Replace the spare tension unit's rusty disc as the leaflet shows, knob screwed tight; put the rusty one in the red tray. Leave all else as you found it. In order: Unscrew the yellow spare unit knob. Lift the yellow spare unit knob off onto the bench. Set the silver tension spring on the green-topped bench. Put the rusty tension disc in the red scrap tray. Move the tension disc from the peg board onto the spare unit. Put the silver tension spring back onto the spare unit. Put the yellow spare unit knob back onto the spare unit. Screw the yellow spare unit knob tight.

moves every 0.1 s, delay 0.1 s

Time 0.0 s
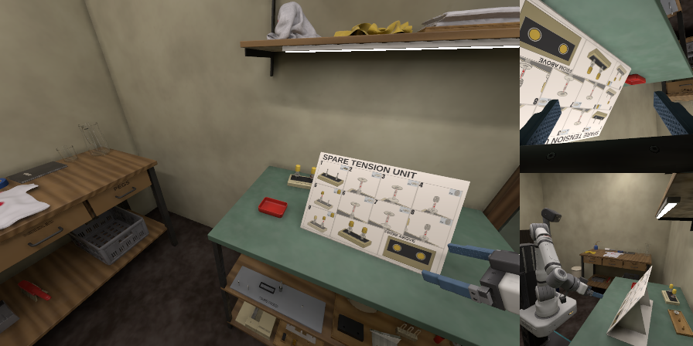C531 R601599315462555574413507450110e551523232 E536530

hold
E491503
E467511
E434522
E401532
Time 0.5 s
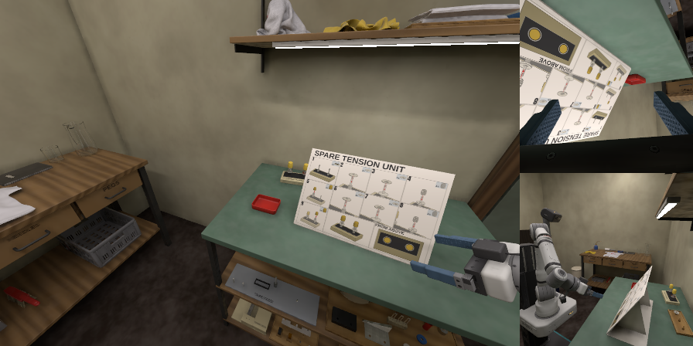C532 R594598323457555572417507444110e551522236 E532532

E376540
E365544
E368543
E387538
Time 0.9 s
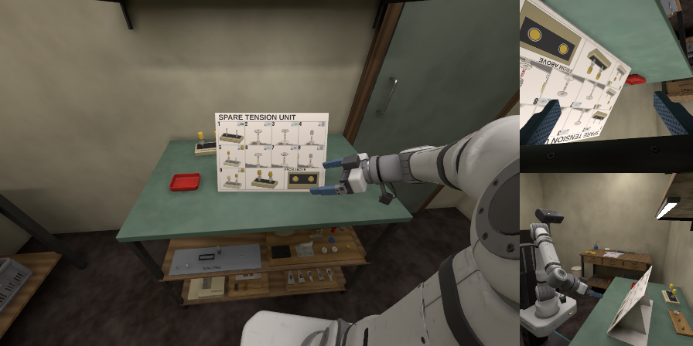C542 R535594358427555541455507411110e540518261 E503541

E418527
hold
hold
hold
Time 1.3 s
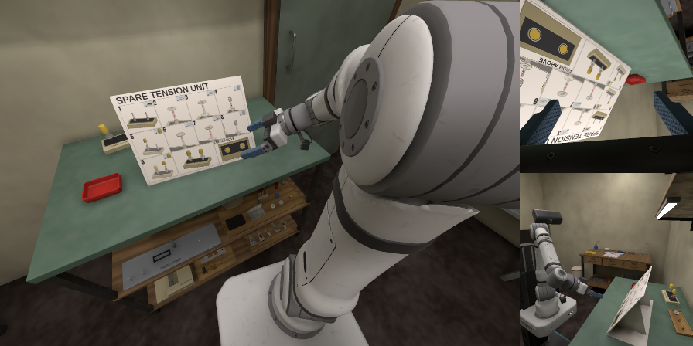C548 R489592363418555514488507401110e526516273 E483548

hold
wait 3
R500499500
R500497500e500497500
R500492500e500492500
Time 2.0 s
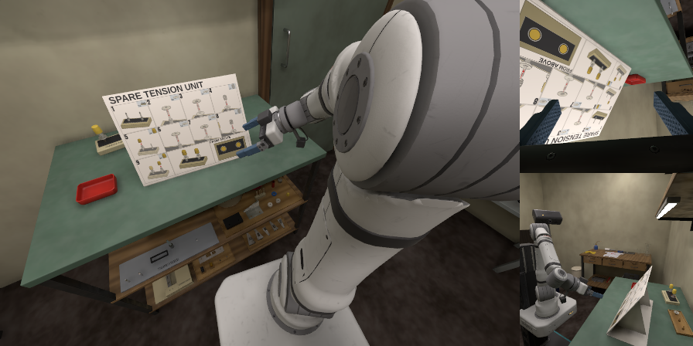C548 R487592363417555513489507401110e526516274 E482548

R500488500e500487500
R500484500e500483500
R500481500e500480500
R500477500e500479499
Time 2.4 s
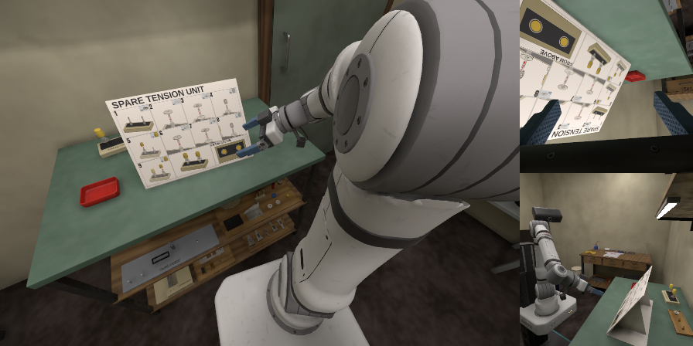C548 R487592363417555513489507401110e526516273 E482548

R500473500e500479497
R500475500e500479498
R500477500e500479499
R500479500e500479500
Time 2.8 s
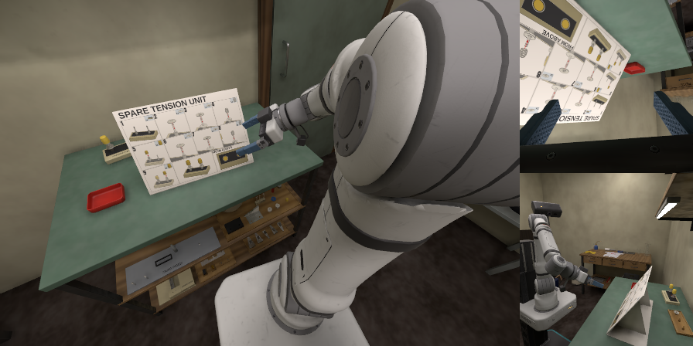C548 R487590363418555513489507401110e526516273 E482548

R500479500e500479500
R500480500e500479501
R500479500e500479500
R500480500e500479500
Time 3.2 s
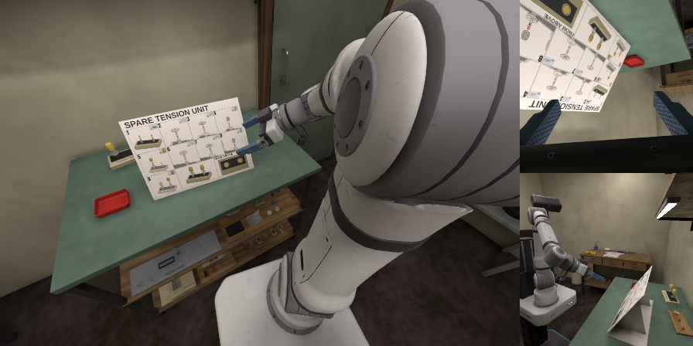C548 R487590363418555513489507401110e525516273 E482548

R500479500e500479500
R500479500e500479500
R500478500e500479500
R500479500e500479500
